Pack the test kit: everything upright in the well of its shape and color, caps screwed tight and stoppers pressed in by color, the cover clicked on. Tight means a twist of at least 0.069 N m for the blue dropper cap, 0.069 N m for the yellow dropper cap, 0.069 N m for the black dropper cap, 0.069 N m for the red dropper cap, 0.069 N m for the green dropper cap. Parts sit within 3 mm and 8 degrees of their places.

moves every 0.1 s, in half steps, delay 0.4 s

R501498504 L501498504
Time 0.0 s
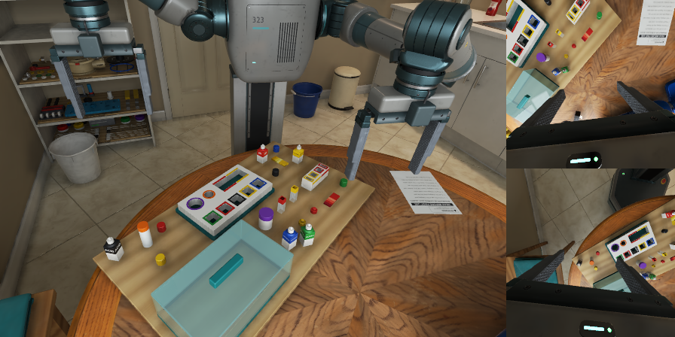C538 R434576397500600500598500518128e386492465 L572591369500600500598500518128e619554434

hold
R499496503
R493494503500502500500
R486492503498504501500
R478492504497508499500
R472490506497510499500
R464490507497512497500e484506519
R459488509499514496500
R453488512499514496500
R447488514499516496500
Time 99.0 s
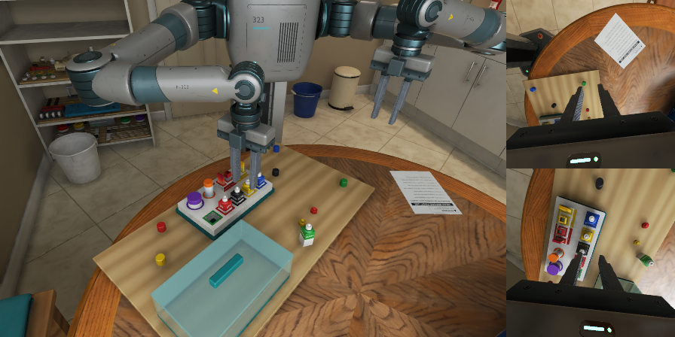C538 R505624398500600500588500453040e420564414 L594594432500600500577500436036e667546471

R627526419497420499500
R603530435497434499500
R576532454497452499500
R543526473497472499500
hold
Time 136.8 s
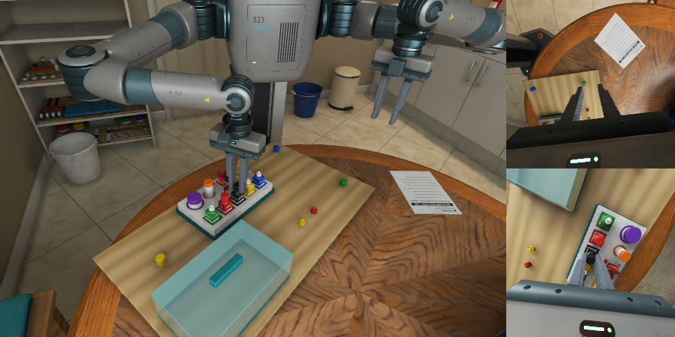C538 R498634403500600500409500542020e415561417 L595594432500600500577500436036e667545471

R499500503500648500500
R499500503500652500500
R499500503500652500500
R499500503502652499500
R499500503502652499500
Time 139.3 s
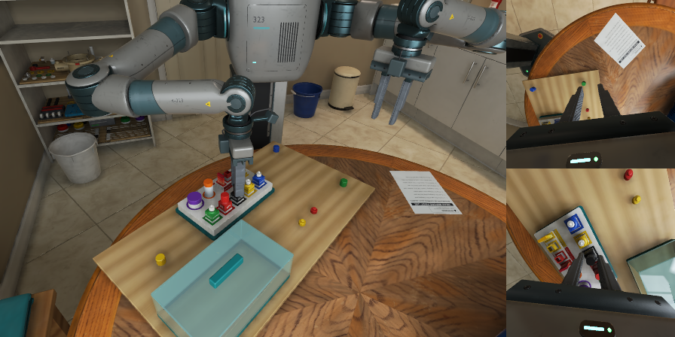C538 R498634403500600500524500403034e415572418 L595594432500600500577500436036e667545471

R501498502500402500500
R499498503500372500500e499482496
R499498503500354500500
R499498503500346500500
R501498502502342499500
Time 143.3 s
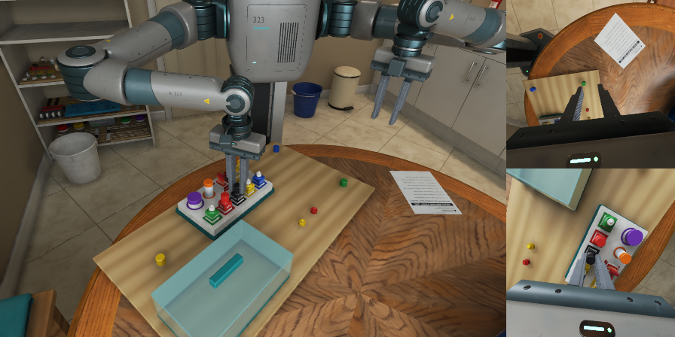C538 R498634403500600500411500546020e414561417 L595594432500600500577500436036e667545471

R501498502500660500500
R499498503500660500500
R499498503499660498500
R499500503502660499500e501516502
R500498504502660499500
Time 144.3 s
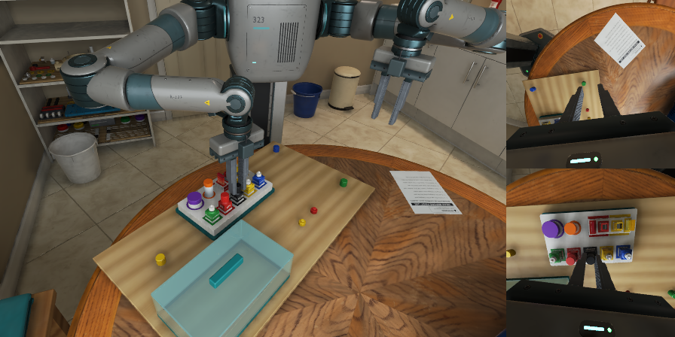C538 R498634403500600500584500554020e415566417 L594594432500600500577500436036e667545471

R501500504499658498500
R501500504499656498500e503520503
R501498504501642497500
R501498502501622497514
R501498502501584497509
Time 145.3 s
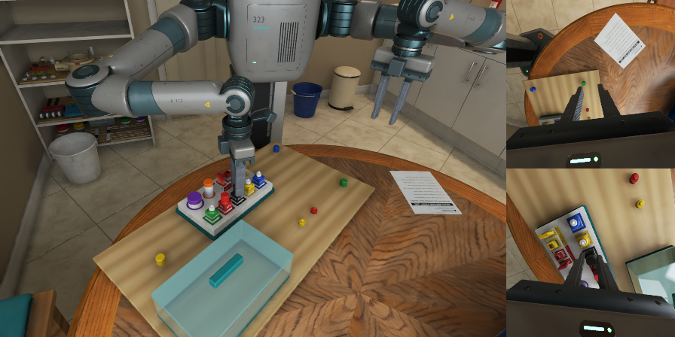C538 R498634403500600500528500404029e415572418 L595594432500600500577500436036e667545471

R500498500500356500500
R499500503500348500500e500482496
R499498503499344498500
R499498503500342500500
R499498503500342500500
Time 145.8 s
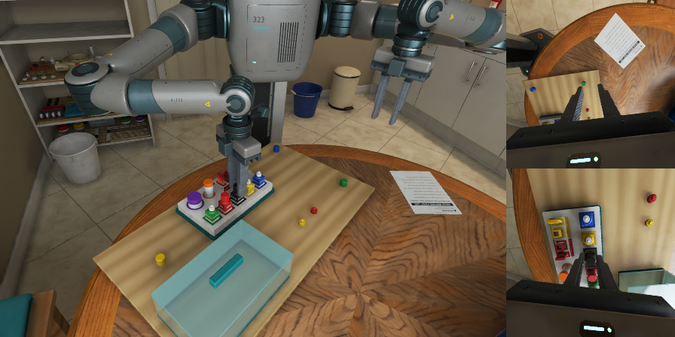C538 R498634403500600500567500426029e415571418 L595594432500600500577500436036e667545471

R501498502500342500500
R501498502500342500500e503484497
R498498501500342500500
R498498501500342500500
R499500503500342500500
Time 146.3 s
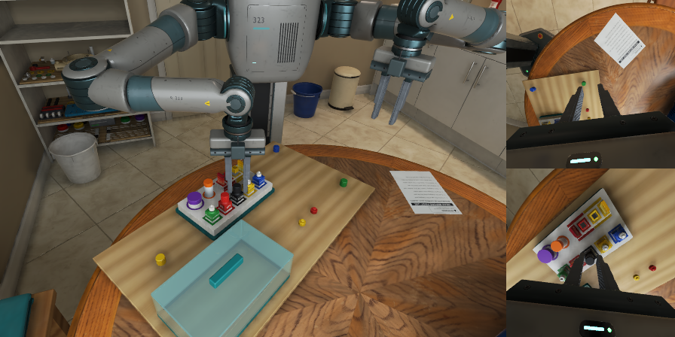C538 R498634403500600500598500518029e415568417 L595594432500600500577500436036e667546471

R499498503500342500500e505486496
R501498502500342500500
R500496500500342500500
R499498503500342500500e503486497
R498498501500342500500
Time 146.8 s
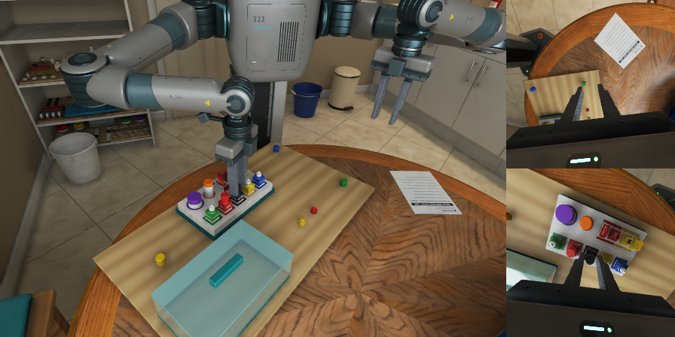C538 R498635403500600500535500594029e415565417 L595594432500600500577500436036e667545471

R499498503499342498500
R499498503500342500500
R499498503500342500500e501484497
R501498502500344500500
R500498500500358500500
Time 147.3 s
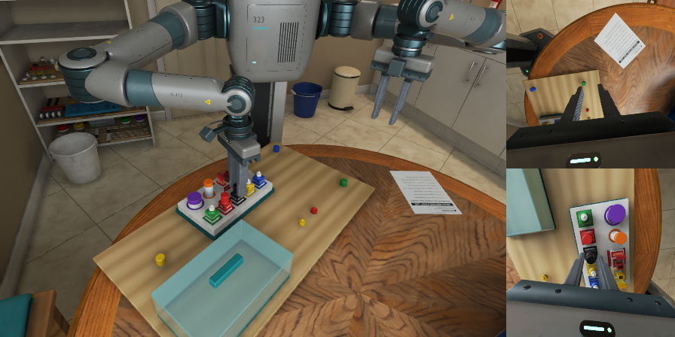C538 R498634403500600500437500578029e415563417 L595594432500600500577500436036e667545471

R501498502500380500481
R498498501500418500500
hold
hold
hold
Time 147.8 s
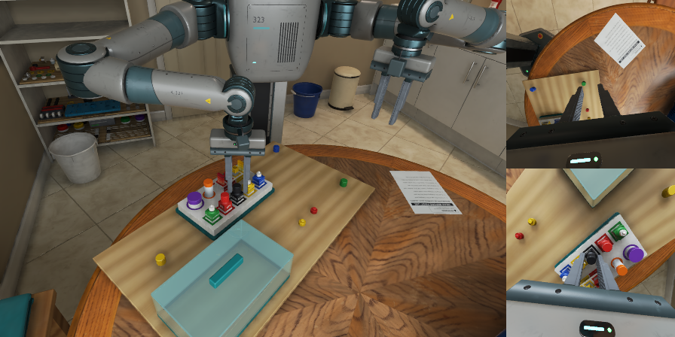C538 R498634403500600500401500489029e415560416 L595594432500600500577500436036e667545471

hold
hold
hold
R501498502500528500500
R501500502500560500500
R501500502500600500500e502506499
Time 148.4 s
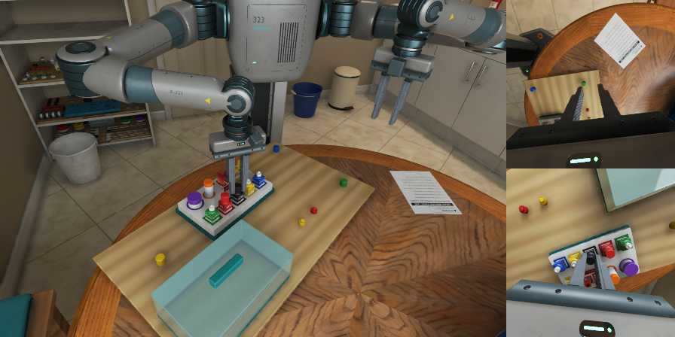C538 R498634403500600500407500463020e415559416 L595594432500600500577500436036e667545471

R499500503500630500500
R499500503500650500500
R499500503500660500500
R499500503500662500500
R499500503500664500500e504514500
R499500503500664500500
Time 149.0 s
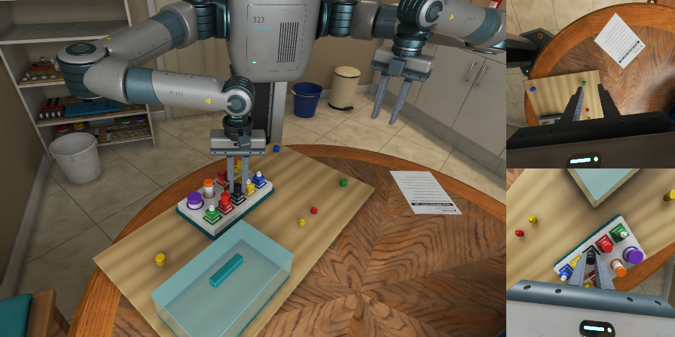C538 R498634403500600500400500503020e415560416 L595594432500600500577500436036e667545471

R500498504500664500500
R500498504500664500500
R500498504500666500500e502510499
R501498502502666499500
R501498502502666499500
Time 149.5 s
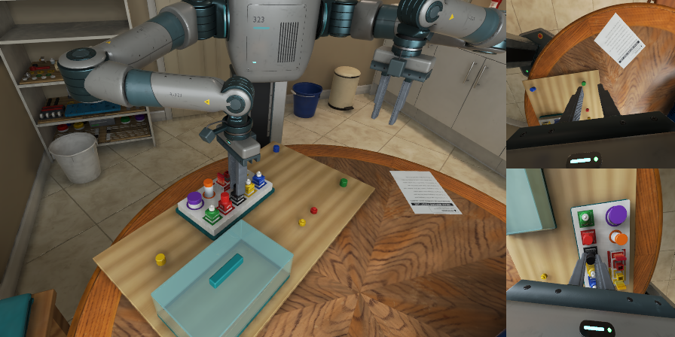C538 R498634403500600500453500588020e414563417 L595594432500600500577500436036e667545471

R501498502502664499500
R501498504502664499500
R501498504500664500500
R501500504500666500500e499516503
R501500504499666498500
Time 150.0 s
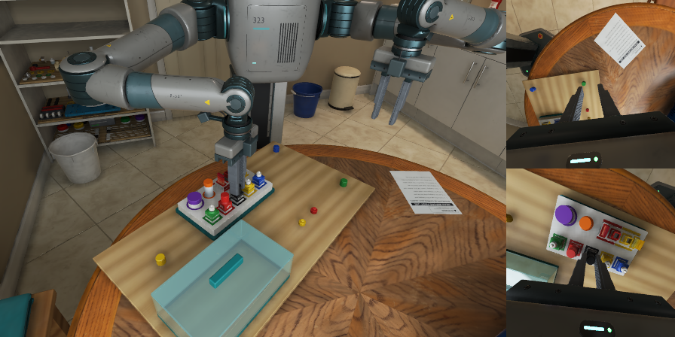C538 R498635403500600499556501583020e414565417 L595594432500600500577500436036e667546471

R501500502499666498500
R499498503499664498500
R499498503500662500500
R499498503500646500500e503512501
R501500502500622500500
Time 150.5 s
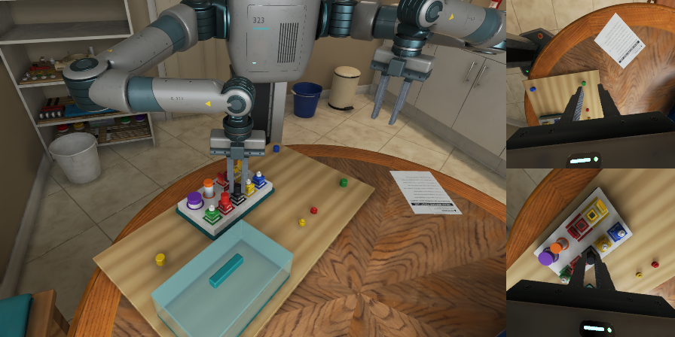C538 R498635403500600500600500490020e415568417 L594594432500600500577500436036e667545471

R501500502500584500500
hold
hold
hold
hold
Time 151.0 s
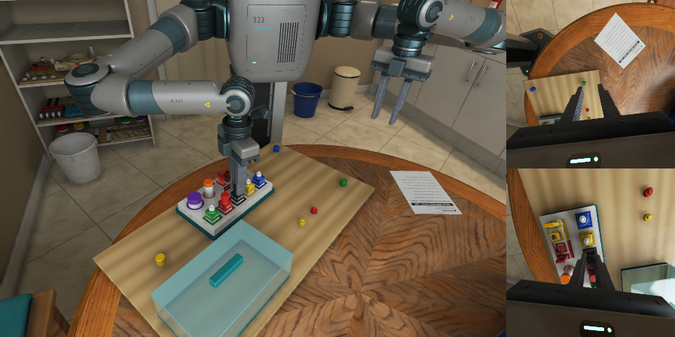C538 R498635403500600500546500411020e415572418 L595594432500600500577500436036e667545471

hold
R499498503500502500515
R499498503500502500511
hold
R498498501500500500500
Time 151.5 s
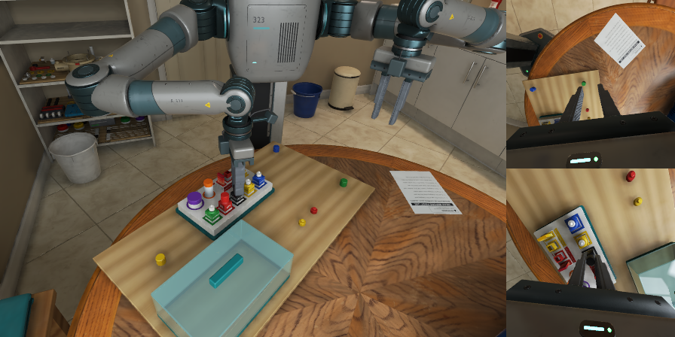C538 R499635403500600500527500404020e415572418 L595594432500600500577500436036e667545471

R498494501500500500504
R498478501
R498456501500498500500
R494418496500488500500
R486394486500472500500
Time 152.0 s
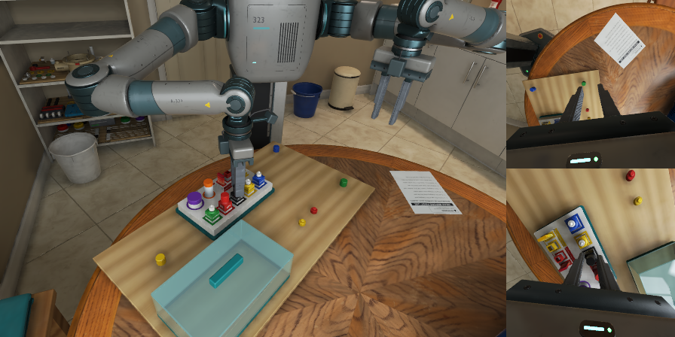C538 R499635403500600500526500404031e415572418 L595594432500600500577500436036e667545471

R464410462500444500500
R442448439500418500500
R424490420500400500500
R416520410500392500500
R413538407500388500500e462504523
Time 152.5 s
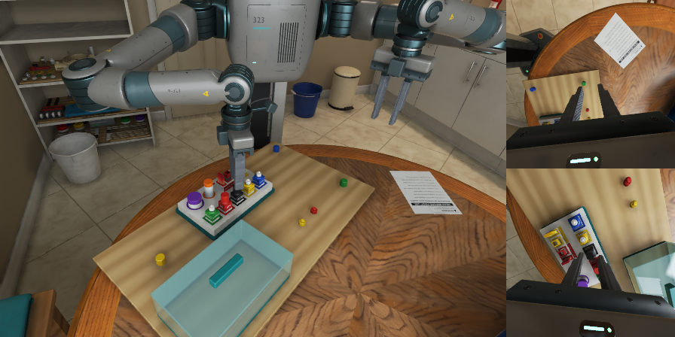C538 R498625402500600500531500405035e415567417 L595594432500600500577500436036e667545471

R413548407500386500500e467506521
R413550407498384501500e476504516
R413550407497384499500
R413552407497386499500
R413552407497386499500
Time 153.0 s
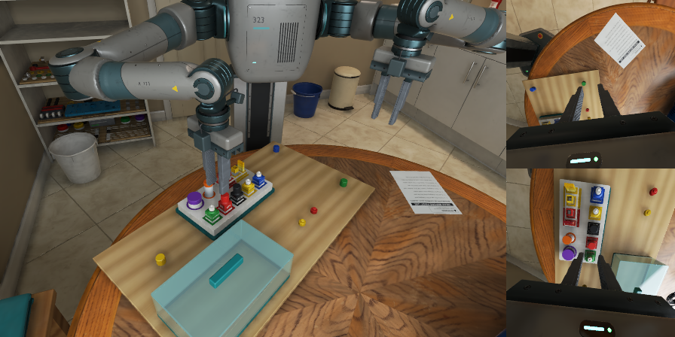C538 R485622388500600501579500439035e407564421 L594594432500600500577500436036e667545471

R413554407498386501500
R417554412496388501500
R433554427496408501500
R453548450496432501500
R472534472498458501500
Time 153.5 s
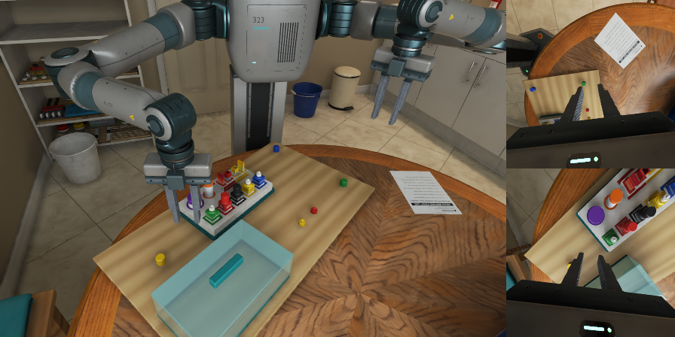C538 R469632370501600501600499510035e403565424 L594594432500600500577500436036e667545471

hold
hold
hold
hold
hold
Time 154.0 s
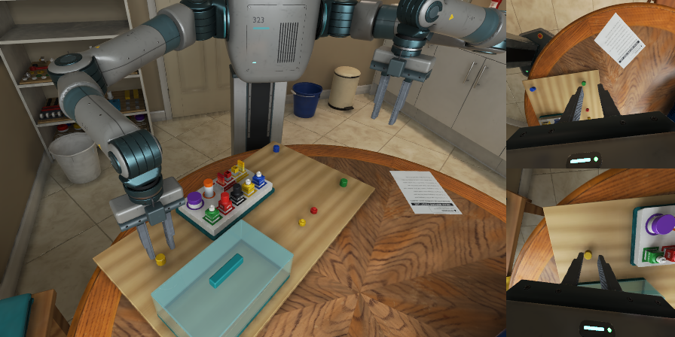C538 R457642357500600501579499562035e404568423 L594594432500600500577500436036e667545471

R501510502
R501524502e507508497
R501536502e509512496
R501540502
R501530502
R501518502
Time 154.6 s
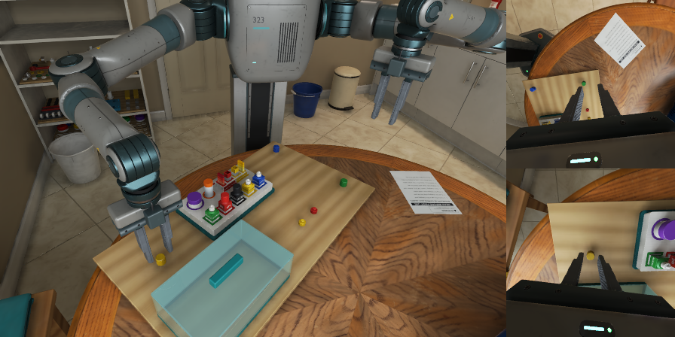C538 R457643356500600500576500565035e404569423 L594594432500600500577500436036e667545471

hold
hold
hold
R501498502500500500475
hold
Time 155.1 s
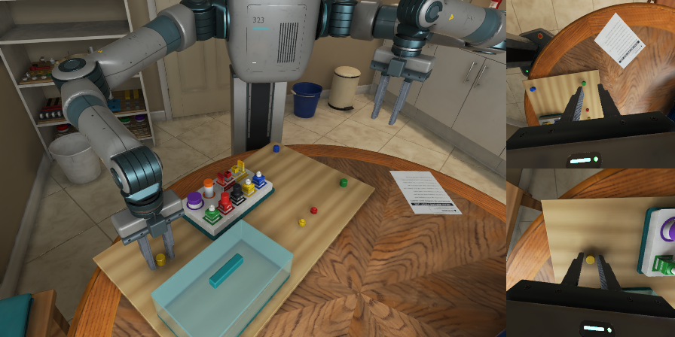C538 R457649356500600500576500565035e405571423 L594594432500600500577500436036e667545471

hold
hold
hold
hold
R501478502
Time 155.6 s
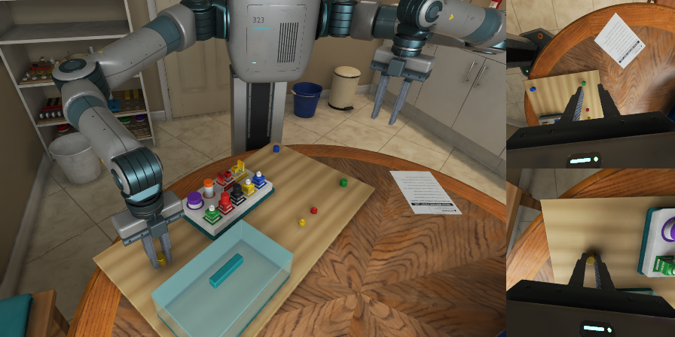C538 R457650356500600500576500565020e405571423 L594594432500600500577500436036e667545471

R501454502500498500500
R504414505498486501500
R512386515500468500500
R535382540500432500500
R559400571500398500500e491452499
R582430597500372500500
R596456611502358499500
R603472619502352499500
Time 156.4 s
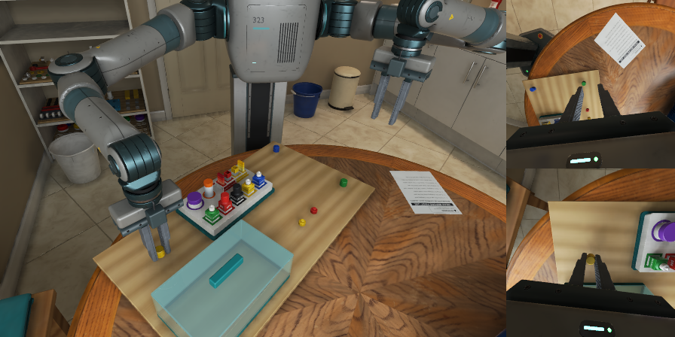C538 R457640356500600500572500569020e404567423 L594594432500600500577500436036e667545471

R607480622502350499500
R607484624502350499500
R608486626502350499500e541492474
R608486626502350499500e552494469
R608488626502350499500e566494464
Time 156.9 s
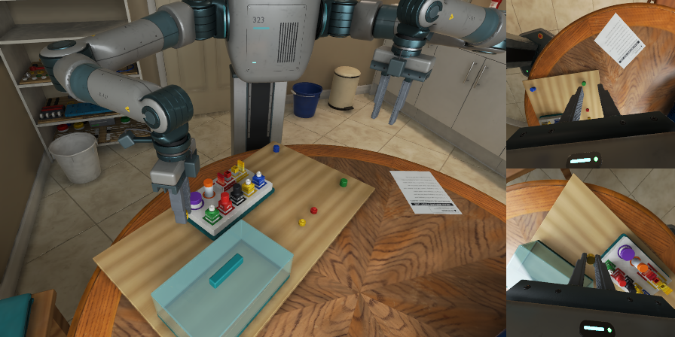C538 R471626372500600499504501600020e403561423 L594594432500600500577500436036e667545471

R605494625502352499500e571500462
R598506617502360499500
R576524591502390499500
R548536559502426499500
R525532531
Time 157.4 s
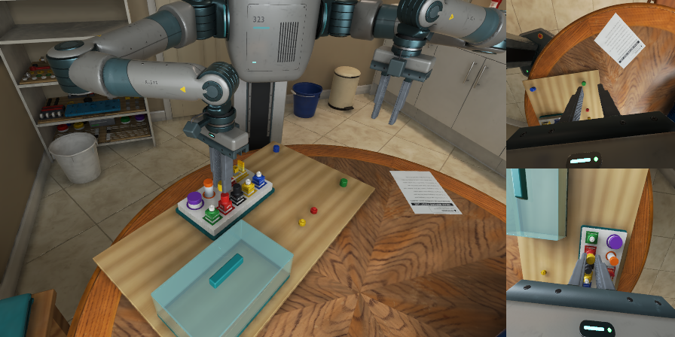C538 R492623395500600499419500558020e410559419 L594594432500600500577500436036e667545471

R509520514500482500500
hold
hold
R499500503
hold
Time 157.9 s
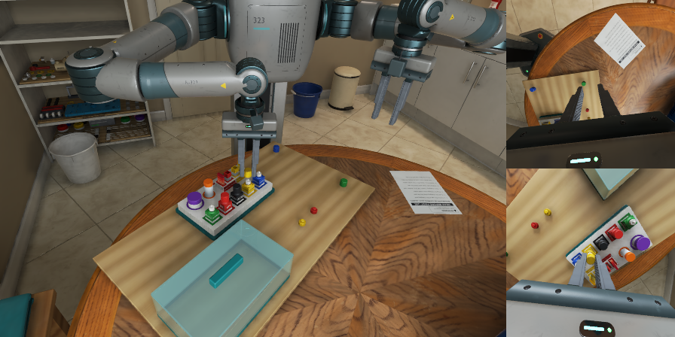C538 R505628411500600500400500494020e420562414 L595594432500600500577500436036e667546471

hold
hold
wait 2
R498498501
hold
hold
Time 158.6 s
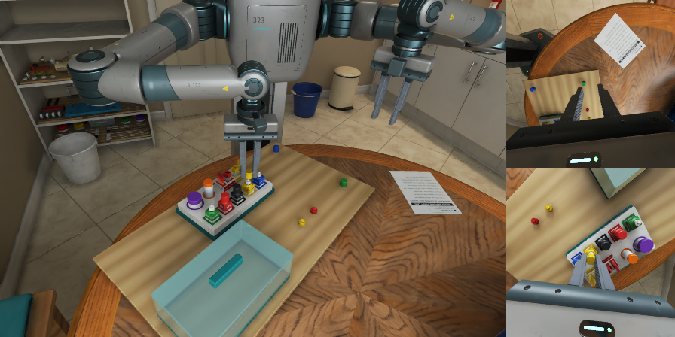C538 R506629412500600500400500491020e421563414 L595594432500600500577500436036e667546471

R497500503
R497502503499500498500
R497508503
R499512503
R499516503
R499520503
R499520503
R499518503
hold
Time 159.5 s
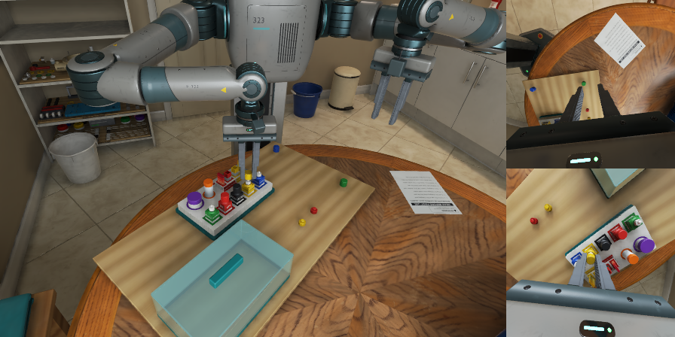C538 R505630412500600500400500491020e420564414 L595594432500600500577500436036e667546471

hold
R500500500
hold
hold
R500500500498528501500
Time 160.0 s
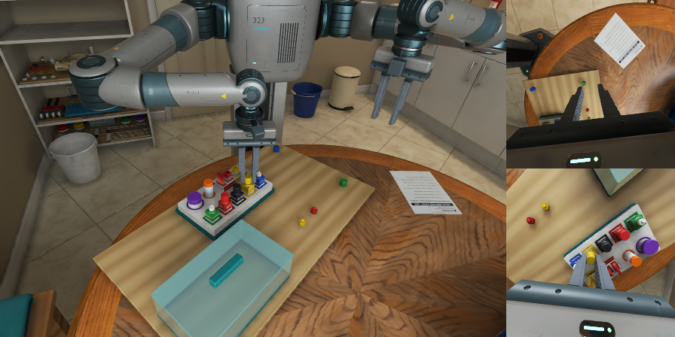C538 R505634412500600500400500491020e420566415 L595594432500600500577500436036e667546471

R498500501498560501500
R498500501498600501500
R499500503500628500500
R499500503500646500500
R499500503500654500500
R499500503500658500500e507516502
R498500501500662500500
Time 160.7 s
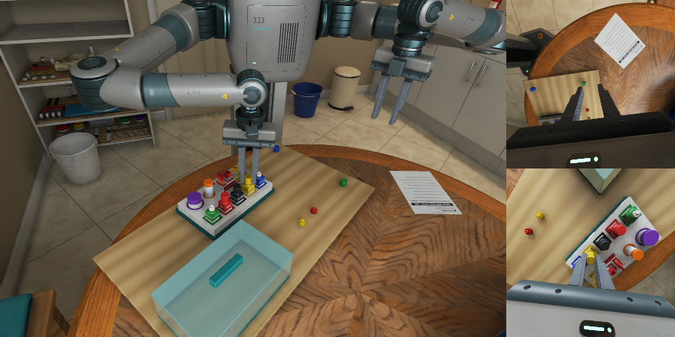C538 R505634412500600499401500514020e420567415 L595594432500600500577500436036e667546471

R498500501500664500500
R499500503501666502500
R499500503501666502500
R497500503501666502500
R497500503500666500500e501520504
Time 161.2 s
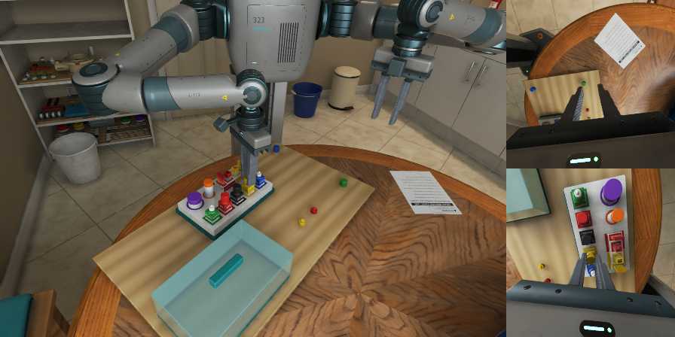C538 R505634412500600499457501590020e421570415 L595594432500600500577500436036e667545471

R497500503500668500500
R497500503500668500500
R499500503502668499500
R499500503502666499500
R499500503502666499500
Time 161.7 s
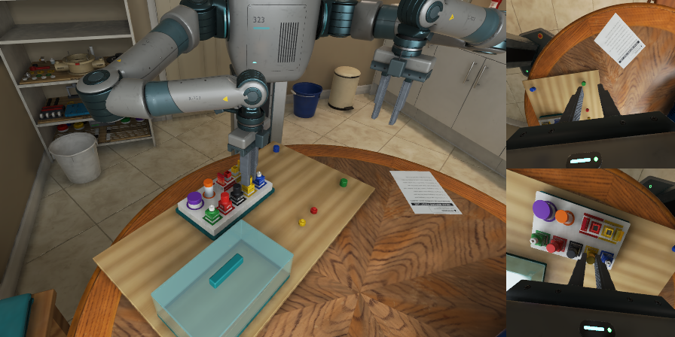C538 R505634412500600500560500580020e421575416 L595594432500600500577500436036e667545471

R499500503500666500500e504522505
R499500503500666500500
R499500503500650500500
R499500503500630500515
R499500503501592502509
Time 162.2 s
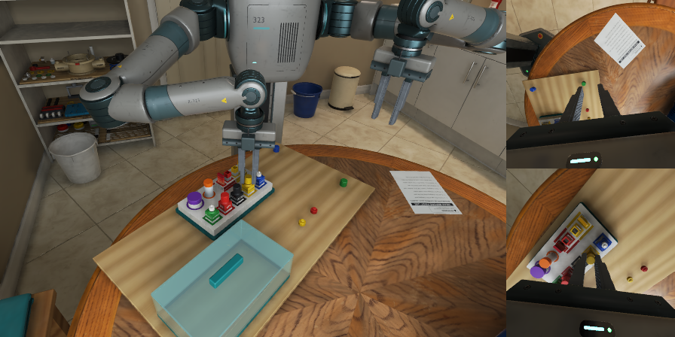C538 R505634412501600500599500484020e421579417 L595594432500600500577500436036e667545471

hold
R498498501500502500500
R498498501500456500500
R498498501500412500500
R501498502500378500500
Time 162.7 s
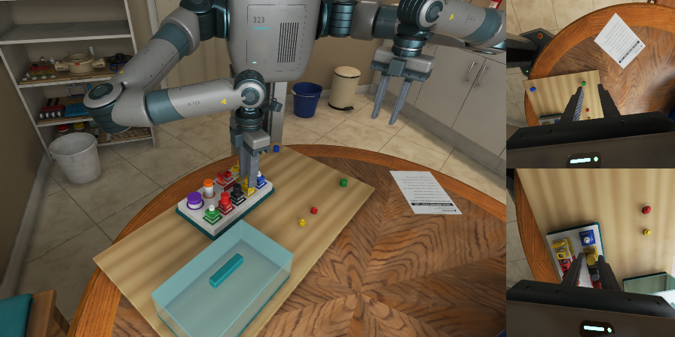C538 R505634412501600500545500411032e422583418 L595594432500600500577500436036e667545471

R501498502500356500500e497474493
R499498503500346500500
R499498503500342500500
R499498503502340499500
R498498501502340499500
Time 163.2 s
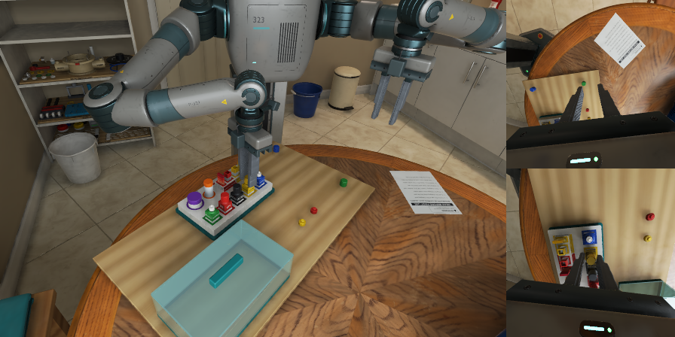C538 R505634412500600500566500425029e422582418 L595594432500600500577500436036e667545471

R500498500500340500500
R500498500500340500500e500474494
R499498503500338500500
R499498503500338500500
R499498503500338500500
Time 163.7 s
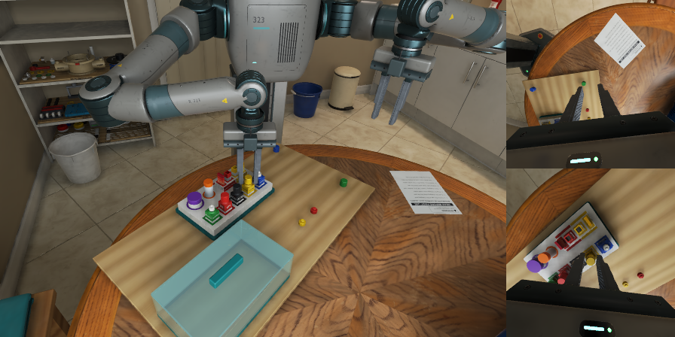C538 R505634412500600500598500518029e421577416 L595594432500600500577500436036e667545471

R499498503500340500500
R498498501500340500500
R499498503500340500500
R498498501500340500500
R498498501500338500500e500476496
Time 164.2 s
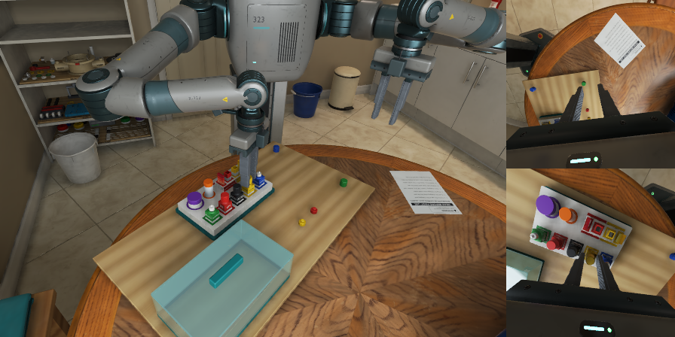C538 R505634412499600500533500594029e421573416 L595594432500600500577500436036e667545471

R500498500499338498500
R501498502500338500500
R499498503500340500500
R499498503500354500500
R499500503502376499481
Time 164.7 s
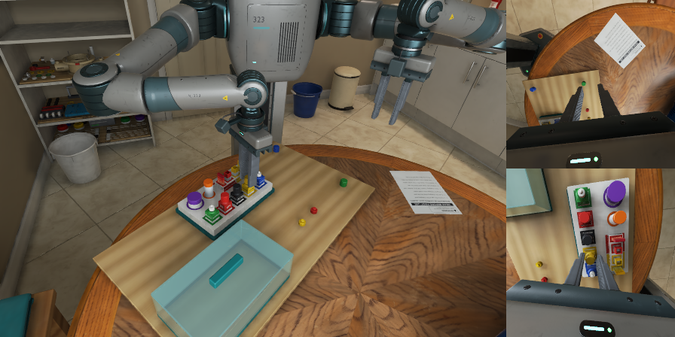C538 R505634412499600500435500576029e421570415 L595594432500600500577500436036e667545471

R498498501502412499500
hold
hold
hold
hold
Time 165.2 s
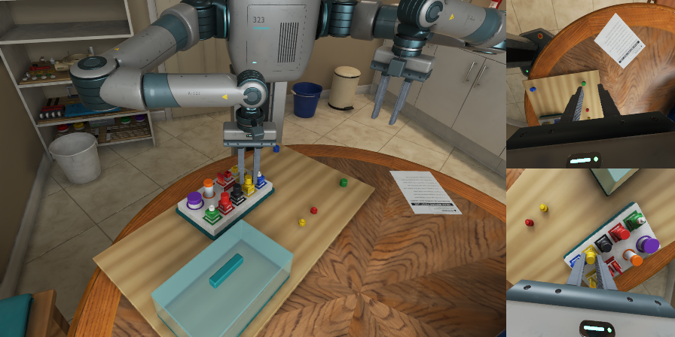C538 R505634412500600499401500486020e421566414 L595594432500600500577500436036e667545471

hold
hold
R501498502498528501500
R501498502498558501500
R501498502498598501500e502508499
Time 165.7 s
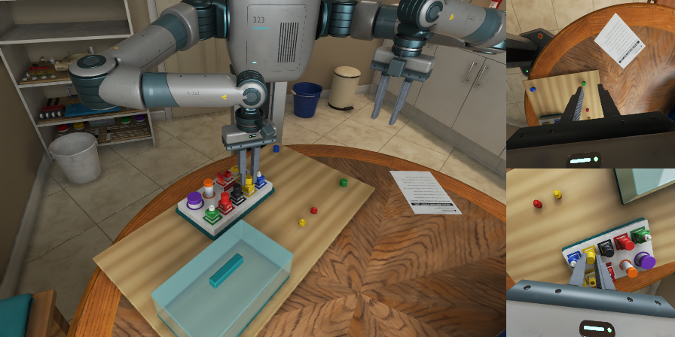C538 R505634412500600500406500465020e420566414 L595594432500600500577500436036e667545471

R499498503500626500500
R499498503499646498500
R499498503500656500500
R499500503500660500500
R498500501500660500500
R498500501500660500500e505518502
